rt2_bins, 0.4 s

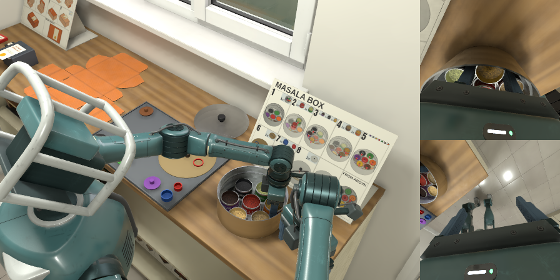R 442 -237 290, 0 0 -100, 0 -100 0, 110. L 591 49 36, 0 0 -100, -61 -79 0, 55. Base. Camera 86 -553 1035, 31 65 -69, 90 -43 0

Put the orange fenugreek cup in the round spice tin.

0 128 128 128 128 128 128 0 128 128 126 128 128 128 141 128 128 128
